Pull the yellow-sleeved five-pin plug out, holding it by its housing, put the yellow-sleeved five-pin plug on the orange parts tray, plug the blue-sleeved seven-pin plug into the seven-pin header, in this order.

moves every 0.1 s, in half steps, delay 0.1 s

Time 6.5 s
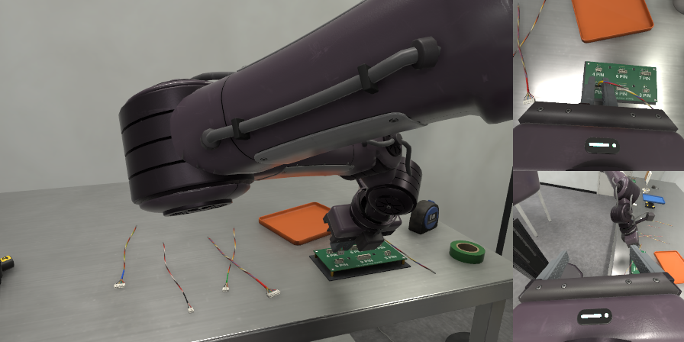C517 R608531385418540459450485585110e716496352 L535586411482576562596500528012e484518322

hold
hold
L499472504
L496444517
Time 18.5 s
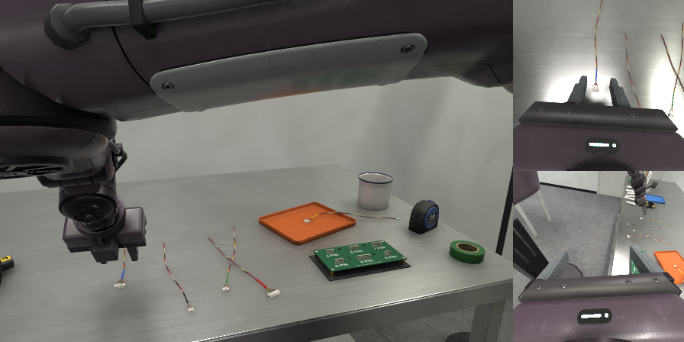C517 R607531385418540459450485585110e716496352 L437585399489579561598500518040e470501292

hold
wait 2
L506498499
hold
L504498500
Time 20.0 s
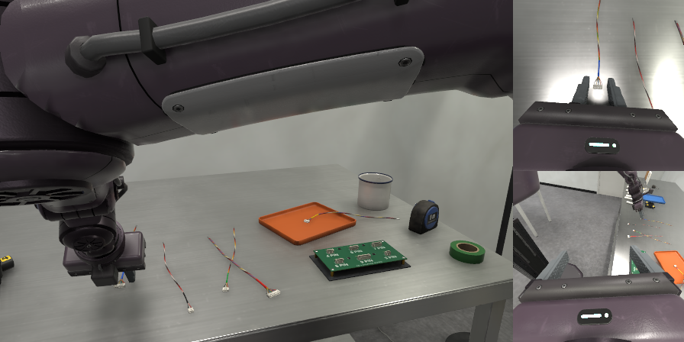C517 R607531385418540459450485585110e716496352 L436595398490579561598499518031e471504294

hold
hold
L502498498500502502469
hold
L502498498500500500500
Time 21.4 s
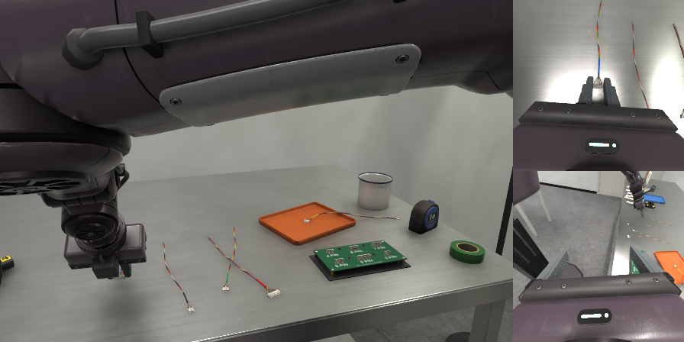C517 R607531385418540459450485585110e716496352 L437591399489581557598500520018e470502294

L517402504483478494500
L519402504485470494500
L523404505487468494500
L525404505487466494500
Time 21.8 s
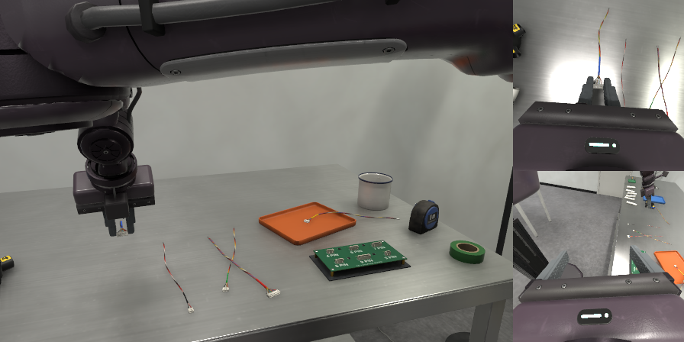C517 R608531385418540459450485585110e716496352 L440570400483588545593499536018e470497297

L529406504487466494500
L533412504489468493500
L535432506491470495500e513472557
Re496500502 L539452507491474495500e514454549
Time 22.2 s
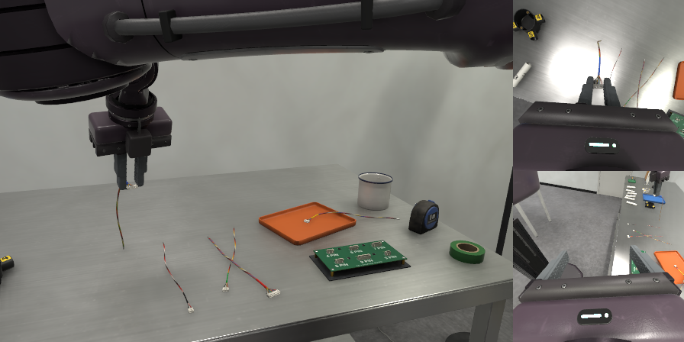C517 R608531385418540459450485585110e716496352 L445550401478592532581499558018e471493306

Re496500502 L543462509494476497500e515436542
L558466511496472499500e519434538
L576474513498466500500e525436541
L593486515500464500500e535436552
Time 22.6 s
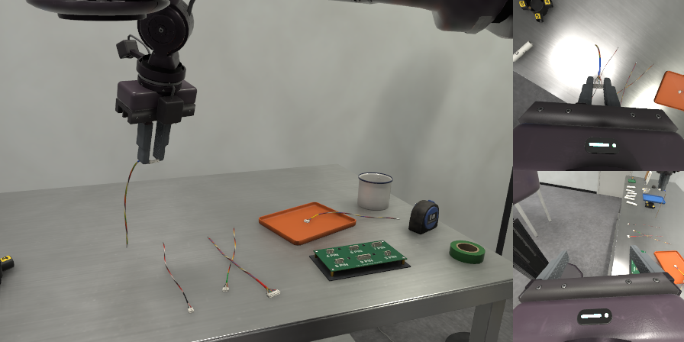C517 R608531385418540459450485585110e716496352 L455541403475594523567500574018e474481314

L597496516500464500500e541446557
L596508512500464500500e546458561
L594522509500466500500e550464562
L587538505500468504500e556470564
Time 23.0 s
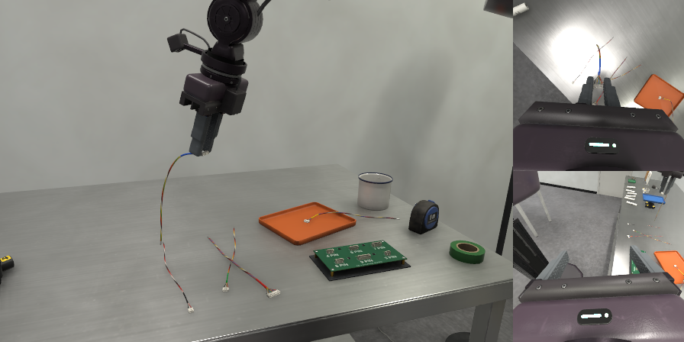C517 R608531385418540459450485585110e716496352 L476540407469594516545500589018e482468325

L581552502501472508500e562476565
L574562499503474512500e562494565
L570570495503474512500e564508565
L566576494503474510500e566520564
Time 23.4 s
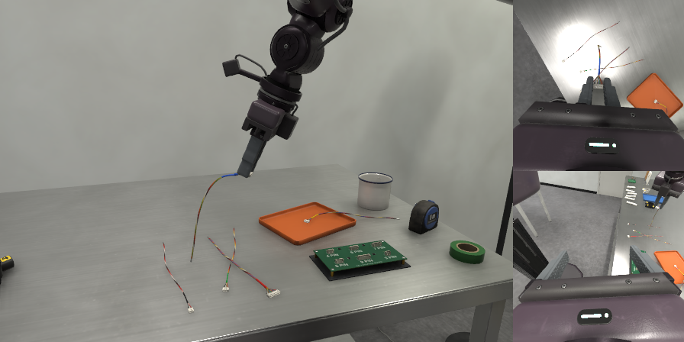C517 R608531385418540459450485585110e716496352 L494551408461591509524501597018e495463338

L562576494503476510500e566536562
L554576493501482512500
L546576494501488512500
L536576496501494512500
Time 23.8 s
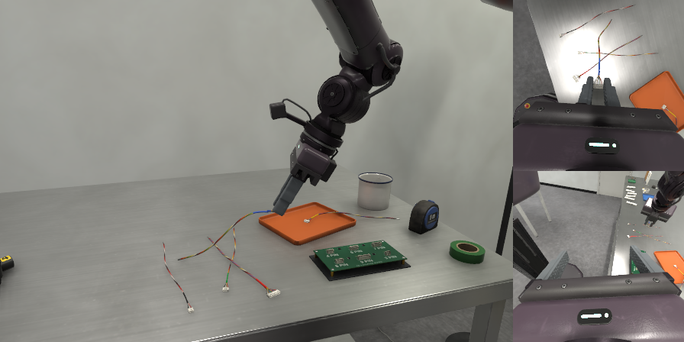C517 R608531385418540459450485585110e716496352 L508569407452588502506501600018e509470351

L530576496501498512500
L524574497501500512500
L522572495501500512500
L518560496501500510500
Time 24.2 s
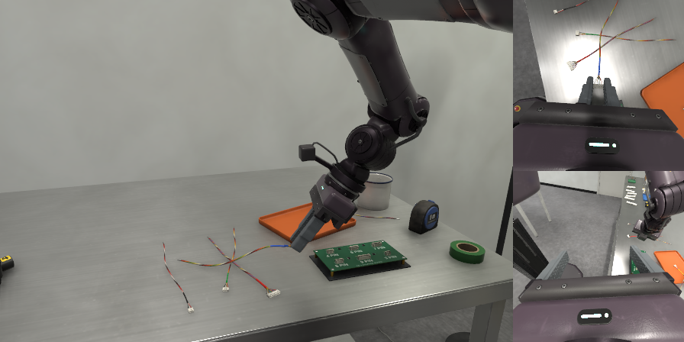C517 R608531385418540459450485585110e716496352 L515586407443582501503501600018e521484359

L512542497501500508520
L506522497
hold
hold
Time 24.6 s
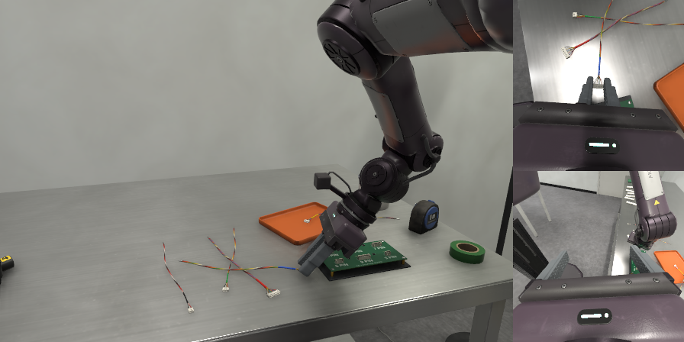C517 R608531385418540459450485585110e716496352 L518596407439579501503501600018e529493361

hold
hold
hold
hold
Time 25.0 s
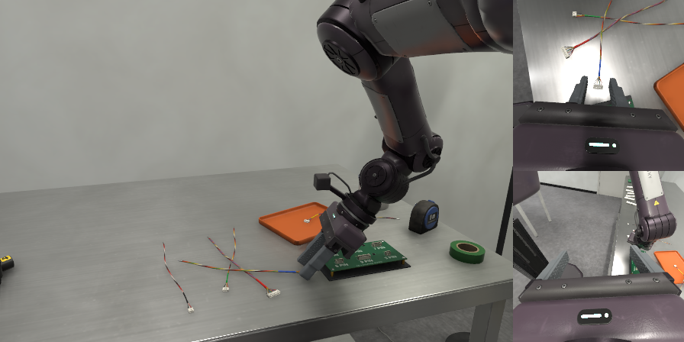C517 R608531385418540459450485585110e716496352 L518596407439579501503500600038e528493361

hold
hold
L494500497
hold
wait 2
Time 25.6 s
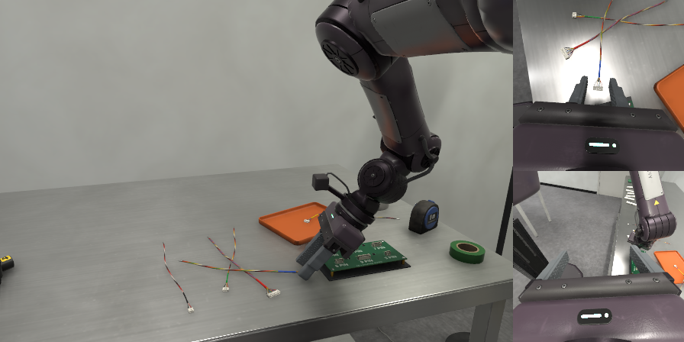C517 R608531385418540459450485585110e716496352 L517596407439579501503500600038e528493361

L500500496500500486491
L500500496500500470500
L500498496499502462500
L500496498499502462500
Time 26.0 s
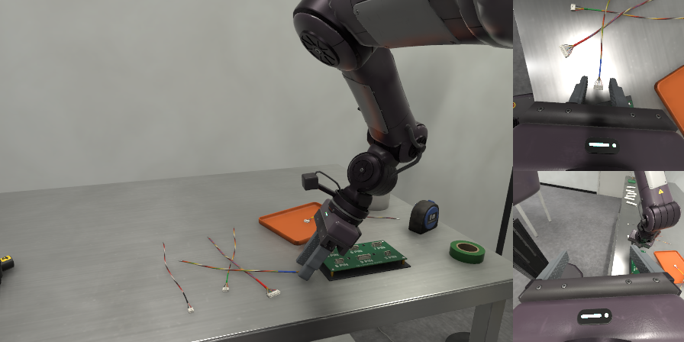C517 R608531385418540459450485585110e716496352 L518596407451587501503500600038e521490359

L502496498497500462500
L504496498497500462500
L504496498499500462500
L502496498499500462500
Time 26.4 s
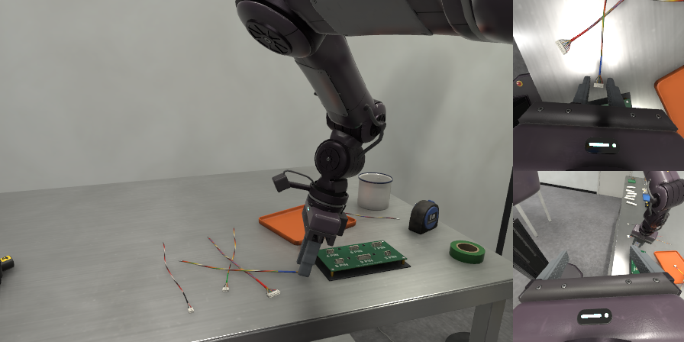C517 R608531385418540459450485585110e716496352 L518596407478598500504501600029e507487353

L502498498500500464500
L502498498500500464500
L504498498499500462500
L504496498499500462500
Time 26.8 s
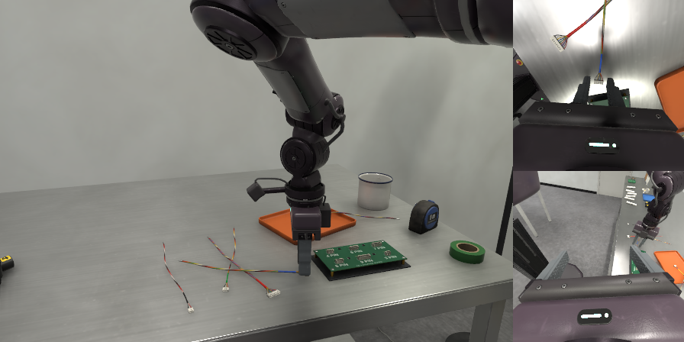C517 R608531385418540459450485585110e716496352 L519595407506600499504501600029e497488346

L502498498498500464500
L504498498498500464500
L504498498499500462500
L504498498499500462500
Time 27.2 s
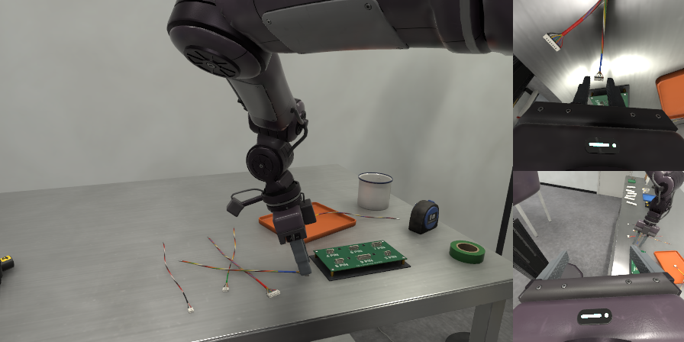C517 R608531385418540459450485585110e716496352 L520595407534594498504501600029e492492341

L501498496500500464500
L502498498500500464500
L502498498500500464500
L504498498500500464500
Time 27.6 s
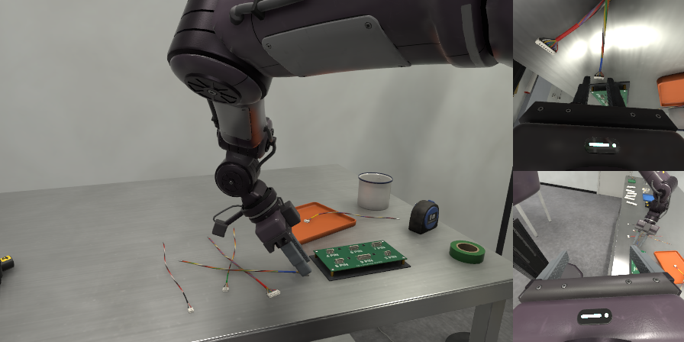C517 R608531385418540459450485585110e716496352 L520595407559581497505500600029e492498341

L503498496497500462500
L501496496498500464500
L502496498500500480500
L501498496501500494500
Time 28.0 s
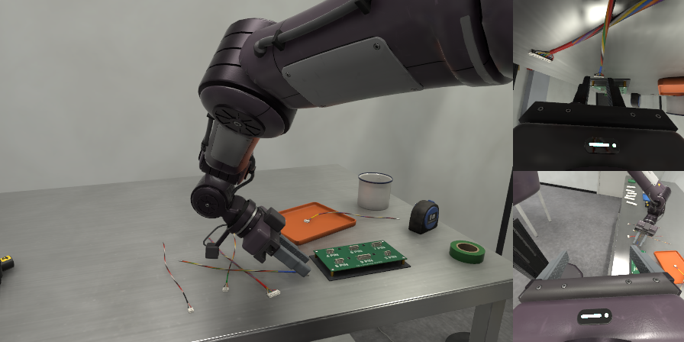C517 R608531385418540459450485585110e716496352 L520595407578563496505501600029e498506344

hold
hold
hold
L502498498
L504498498
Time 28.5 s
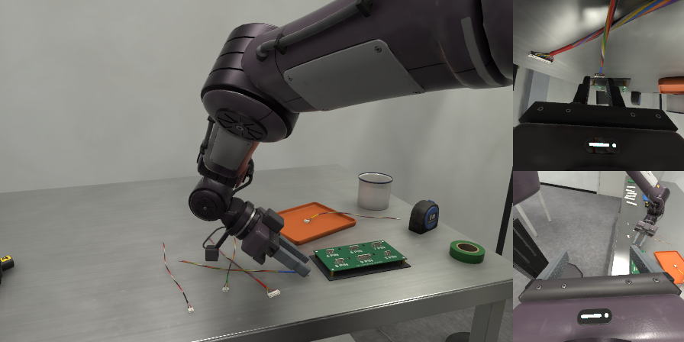C517 R608531385418540459450485585110e716496352 L520595407579562496505500600029e498507344

L506496497
hold
hold
hold
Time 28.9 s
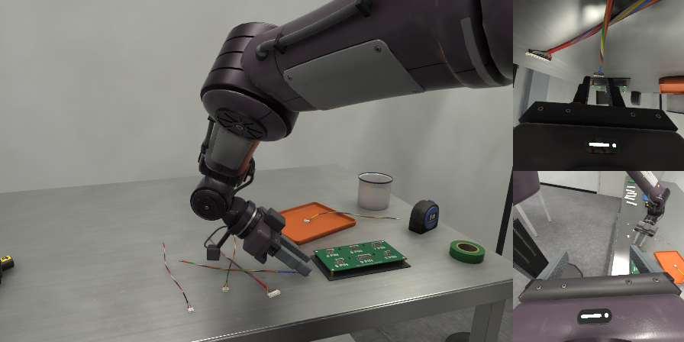C517 R608531385418540459450485585110e716496352 L521594407579562496505500600029e498507344

L500502496
L498506496
L500508496
L501506496
hold
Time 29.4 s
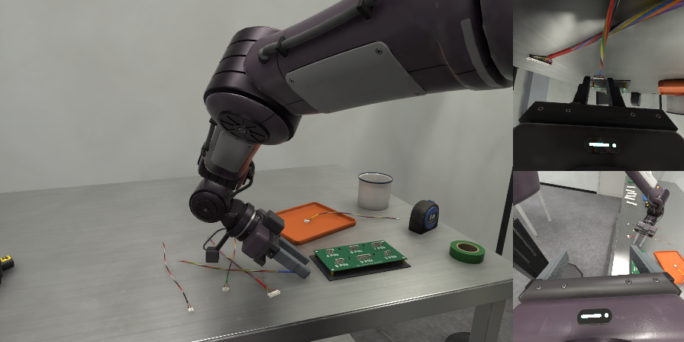C517 R608531385418540459450485585110e716496352 L520596407579562496505500600029e499508344

L501500496
hold
hold
L502498498
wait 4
L504498498
L503496496
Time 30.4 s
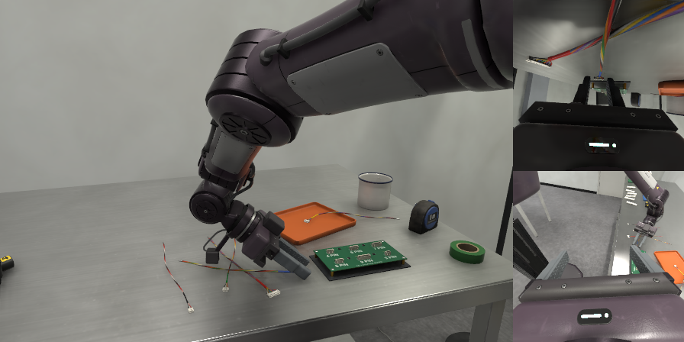C517 R608531385418540459450485585110e716496352 L520596407579562496505500600028e499508345

L501498496
hold
L501500496
hold
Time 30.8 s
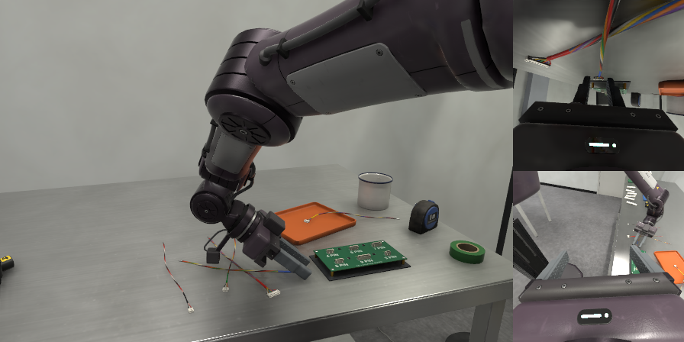C517 R608531385418540459450485585110e716496352 L521596407579562496505500600029e499508345

hold
L501498496500500500472
hold
hold
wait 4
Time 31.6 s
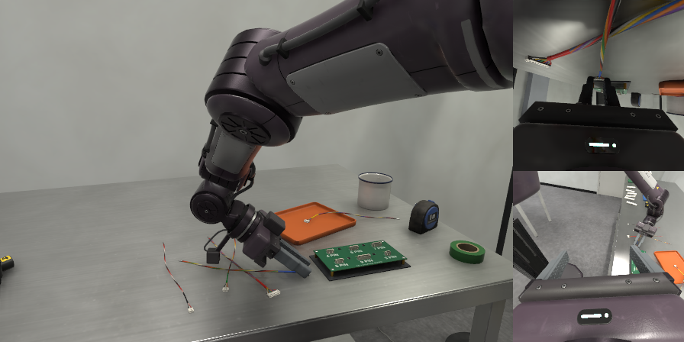C517 R608531385418540459450485585110e716496352 L521596407579562496505500600017e499508344

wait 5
L501474496501500510500
L501446496500500520500
L504424498501500528500e454420473
L512418497502502534500e463420474
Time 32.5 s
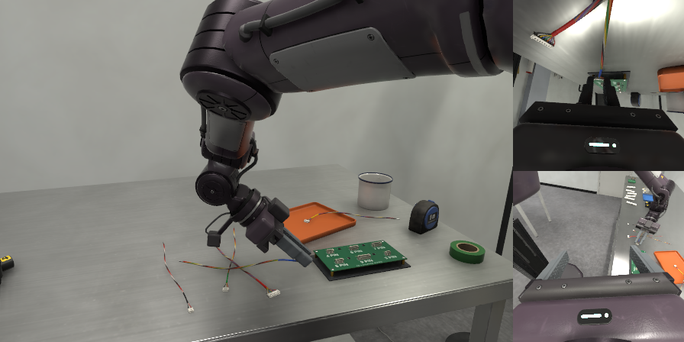C517 R608531385418540459450485585110e716496352 L521589407572569497505500600017e494502342

L514432500504508534500
L516452502504516530500
L519462506506520530500
L521466507506520530500
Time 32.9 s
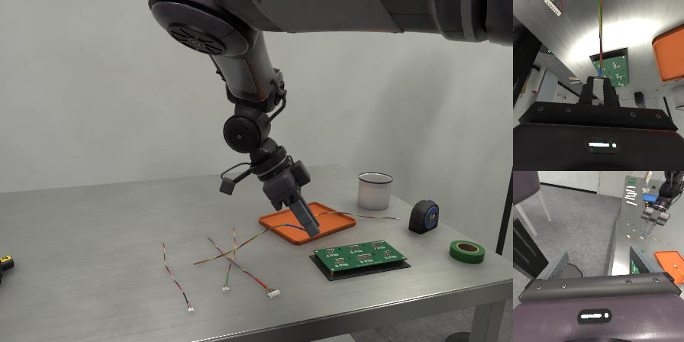C517 R608531385418540459450485585110e716496352 L524575408552585495513498599017e489487338

L523470505506520530500
L525470505507520527500
L523474505507520527500
L523480507508522529500
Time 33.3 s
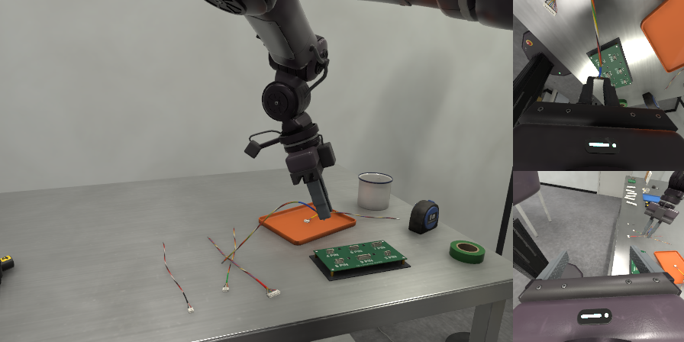C517 R608531385418540459450485585110e716496352 L529569410531595493528497596017e494478342

L525488509507522527500
L526492511509522525500
L525498509513524521500
L525502509516526518500
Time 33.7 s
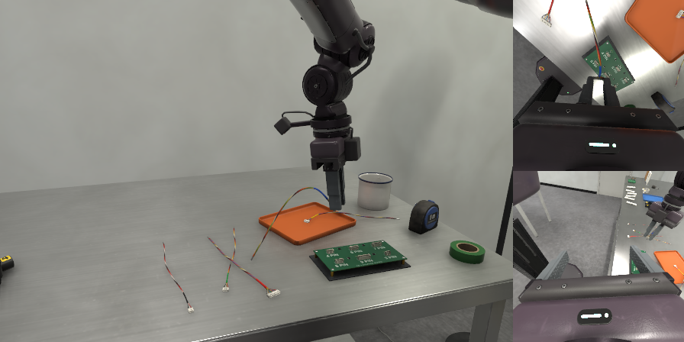C517 R608531385418540459450485585110e716496352 L535567412510599496545499589017e502472347

L524508511520526516500
L526512511520526514500
L528518511518526514500e524494513
L528520513518526516500
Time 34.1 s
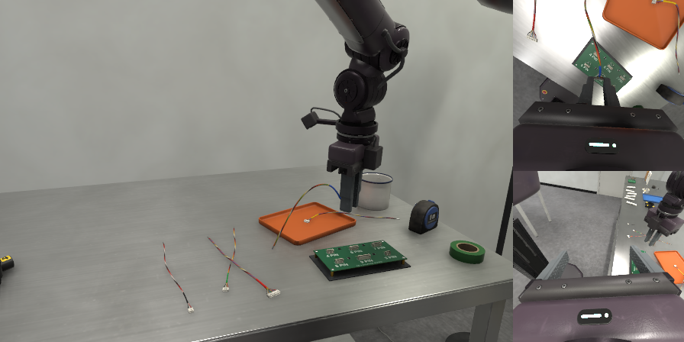C517 R608531385418540459450485585110e716496352 L541569415499600509563493578017e506470349

L528520513518528516500
L528522513518528514500
L528522513518526514500
L526522511518526516500e522516515
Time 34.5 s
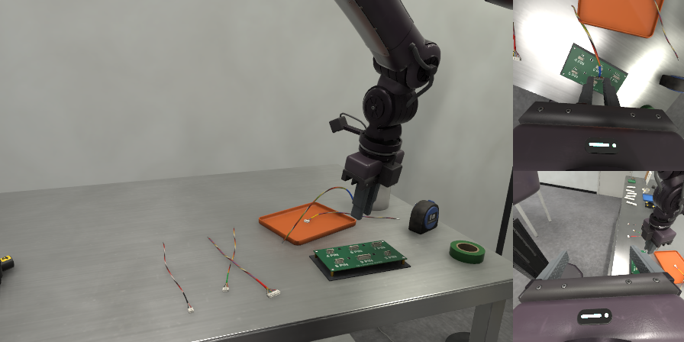C517 R608531385418540459450485585110e716496352 L547574419491597524578492562017e511469352

L528520511518526516500e516526514
L528520513518528514500e512532513
L528520513518528514500e512534513
L528520513518526514500e518528514
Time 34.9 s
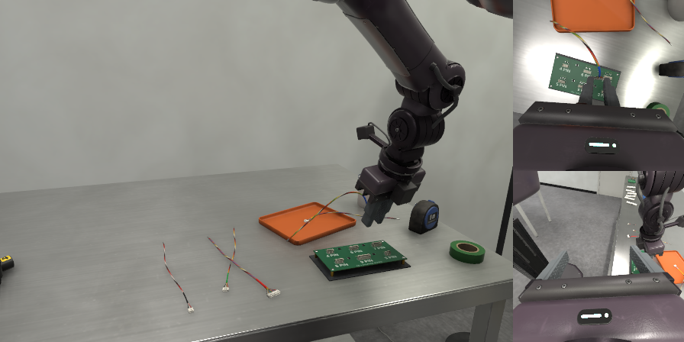C517 R608531385418540459450485585110e716496352 L553579422486591539590495543017e515473355

L524524511518522514500e516532512
L519530506516518512500e509540509
L510536503513510506500
L502536500508502503500
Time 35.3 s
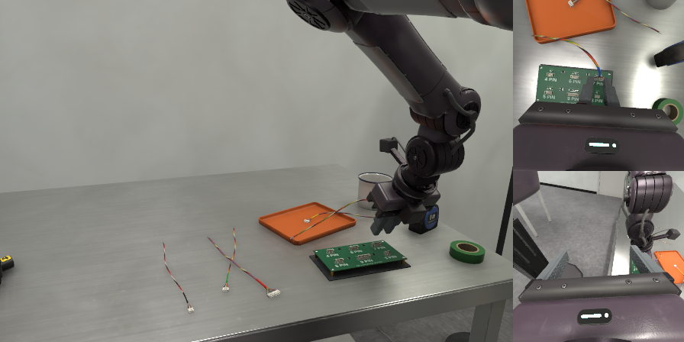C517 R608531385418540459450485585110e716496352 L559585424485584552596500528017e517480357

L498522498504500501500
L500506498
hold
hold
L498498496
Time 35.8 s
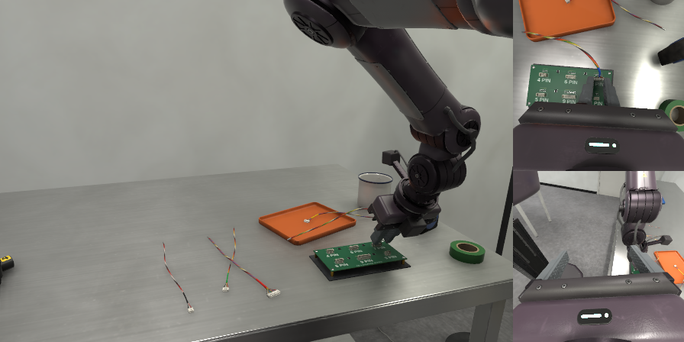C517 R608531385418540459450485585110e716496352 L559590424484582554596501528017e519484358

hold
L498500498504500500500
L498502500510500501500e496514500
L498502498510500503500
L498500498
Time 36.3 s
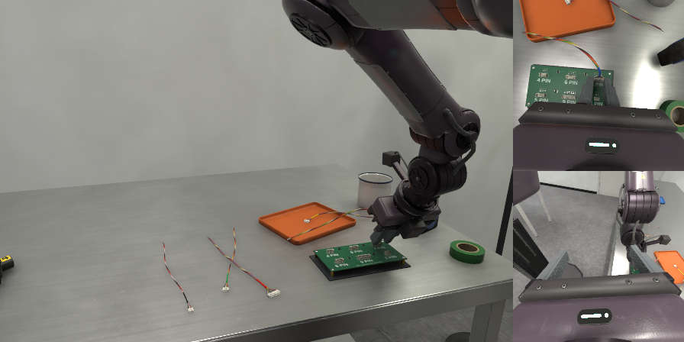C517 R608531385418540459450485585110e716496352 L559590425484581557596500528017e518485358

hold
hold
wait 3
L496500499
hold
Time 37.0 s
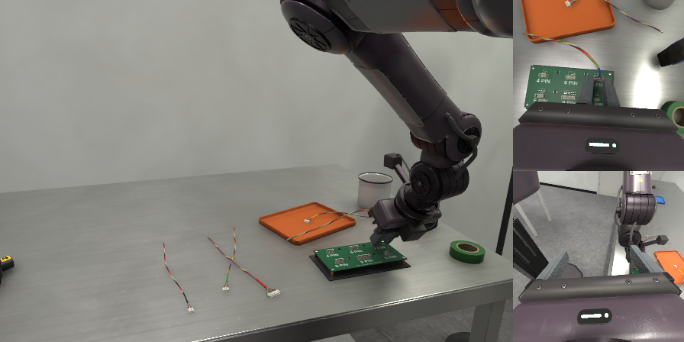C517 R608531385418540459450485585110e716496352 L559590425483579559596500528017e518486358

hold
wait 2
L500500496
L500502496
L500504498
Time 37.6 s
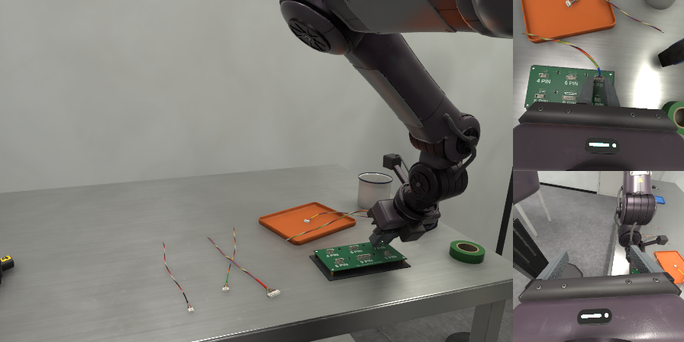C517 R608531385418540459450485585110e716496352 L558591425483579559596500528017e518486358

L500504498
L500504498
hold
hold
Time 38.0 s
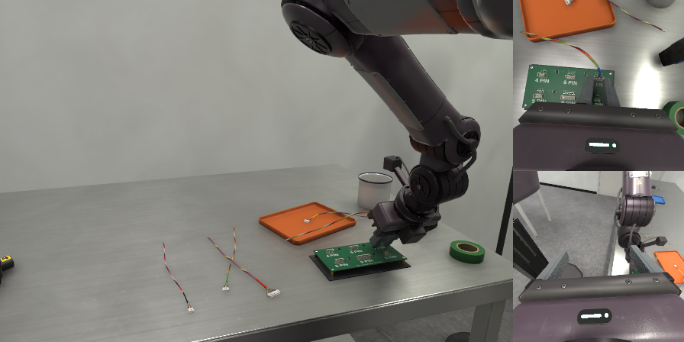C517 R608531385418540459450485585110e716496352 L558592425483579559596500528017e518487358

L498502496e496510499
L496504497e491516495
L496506497e492518497
L496508497e496518497
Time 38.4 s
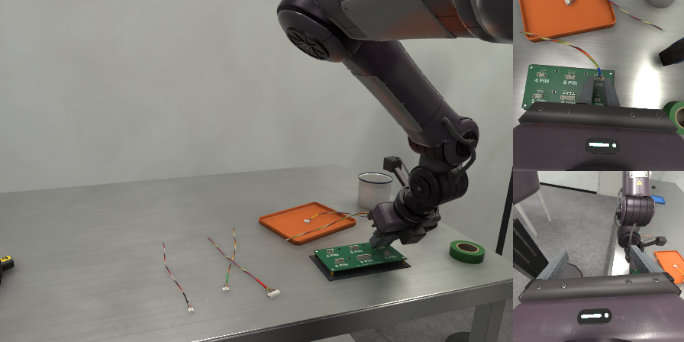C517 R608531385418540459450485585110e716496352 L558592425483579559596500528017e517488357

L496512497e494520499
L494516497e500514500
L496518497
L496516497
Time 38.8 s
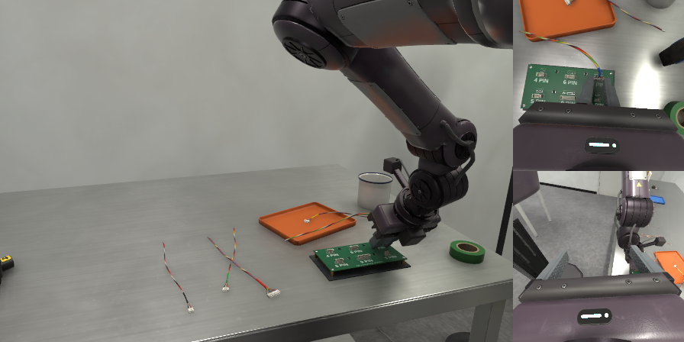C517 R608531385418540459450485585110e716496352 L558592425483578560596500528017e516490357

hold
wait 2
L498506496
L498500496496500499510
L500500496498500500509
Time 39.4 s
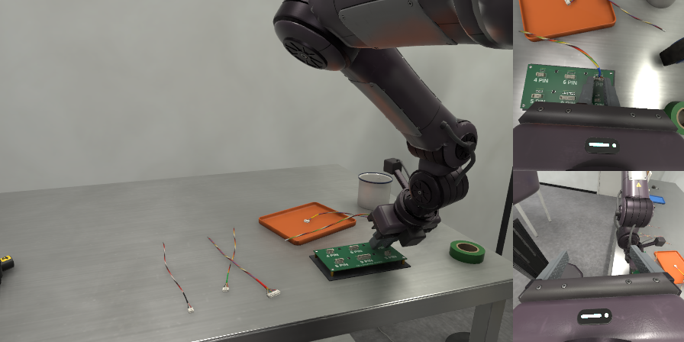C517 R608531385418540459450485585110e716496352 L558592425483578560596500528017e516491357

hold
hold
hold
hold
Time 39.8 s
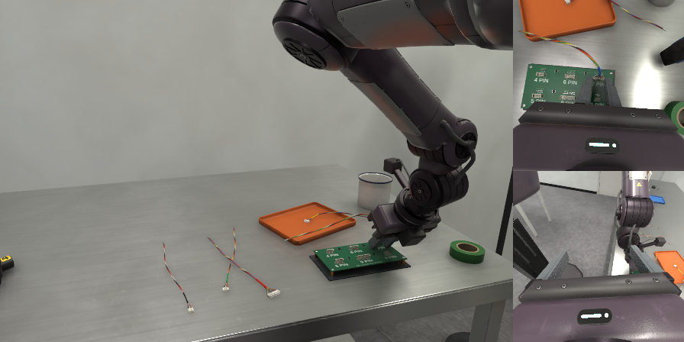C517 R608531385418540459450485585110e716496352 L558592424482579559596501528026e516490357

hold
hold
L498492502
L497486508
L494484513
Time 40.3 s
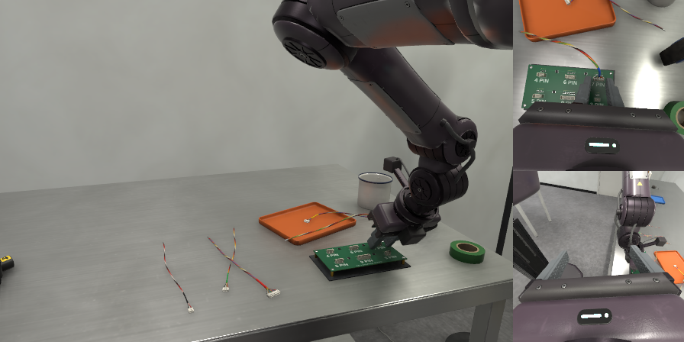C517 R608531385418540459450485585110e716496352 L558592425483579559596500528026e516490357

L493488511
L495494507
L499498504
L500498500
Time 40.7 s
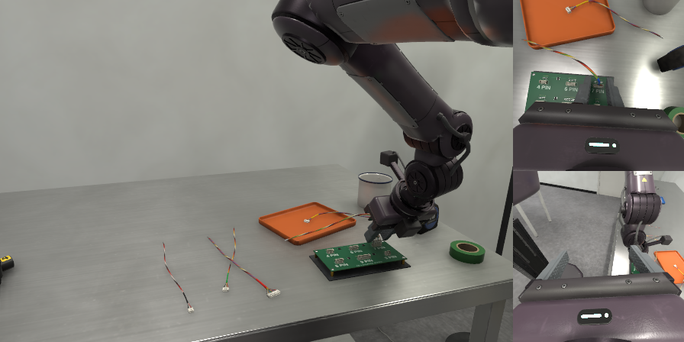C517 R608531385418540459450485585110e716496352 L557590428483579559596500528026e516489357

hold
hold
L498498498
L498498498500500498474
hold
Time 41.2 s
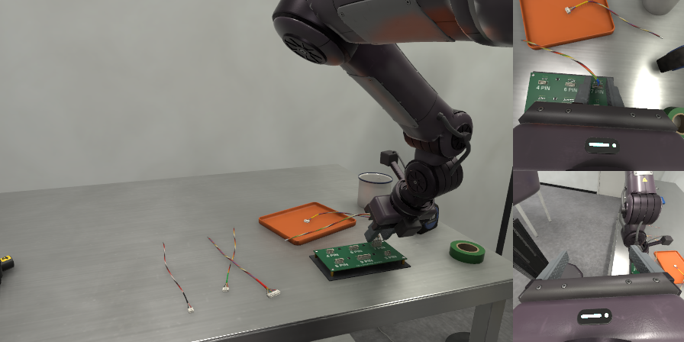C517 R608531385418540459450485585110e716496352 L558590428483579559596500528026e516489357

hold
hold
hold
hold
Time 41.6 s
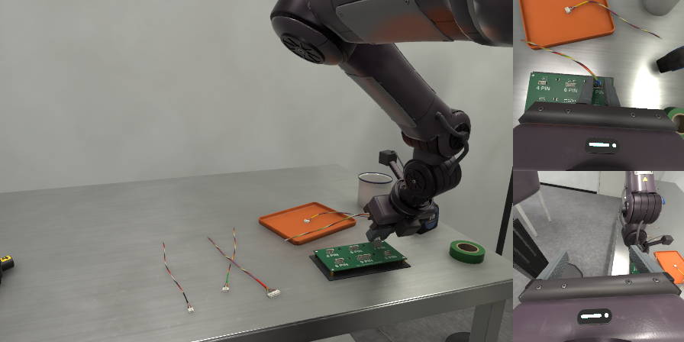C517 R608531385418540459450485585110e716496352 L557590428483579559596500528017e515489357

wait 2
L498502496
L498506496
L498510496
L498516496
L496520497498500500500
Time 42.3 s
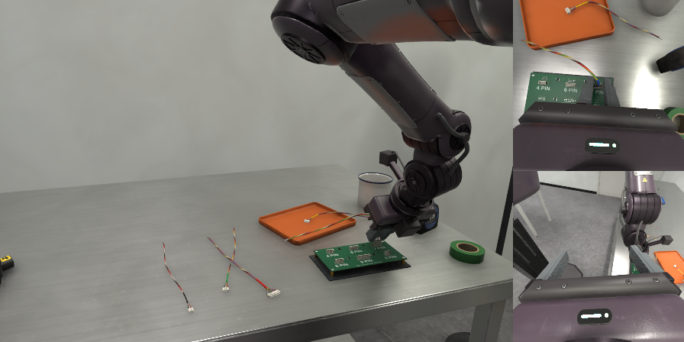C517 R608531385418540459450485585110e716496352 L557590428483579559596500528017e515489357

L496522497
L496522497
hold
hold
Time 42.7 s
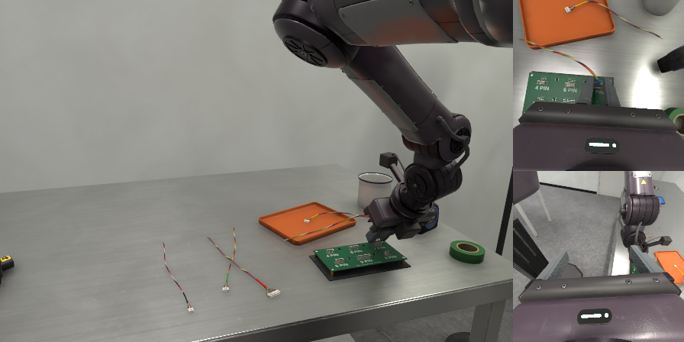C517 R608531385418540459450485585110e716496352 L557591428483578560596500528017e516490357

L498506496
L500498496
L500496496
hold
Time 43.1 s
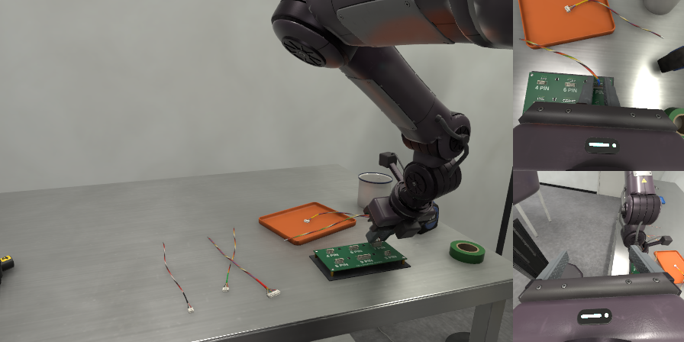C517 R608532385418540459450485585110e716496352 L557591428483579559596500528017e516490357

hold
hold
L498498498
L498498498500500500515
hold
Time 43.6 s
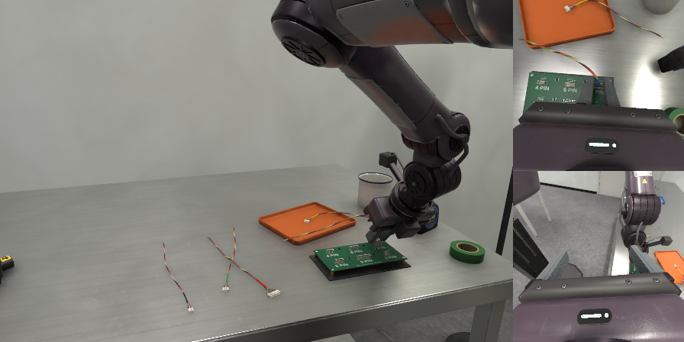C517 R608531385418540459450485585110e716496352 L557591428483579559596500528017e516490357

hold
hold
hold
hold
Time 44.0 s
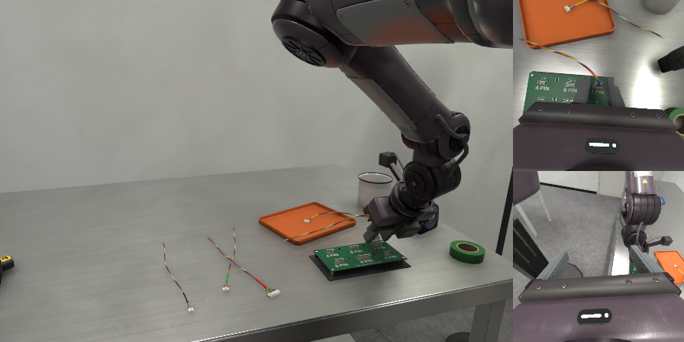C517 R608531385418540459450485585110e716496352 L557590428483579559596500528032e516490357

hold
hold
L505486479500500500518
L511472458
L517462439
